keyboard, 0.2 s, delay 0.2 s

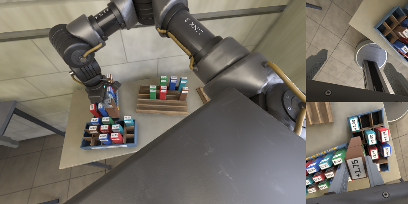R -213 464 298, 1 100 1, 7 1 -100, 31. L -487 383 56, 0 100 0, 82 0 57, 110. Base. Head -35 57. Camera 1620, 0 84 54, 100 0 0

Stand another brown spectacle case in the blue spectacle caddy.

R> f1 x6
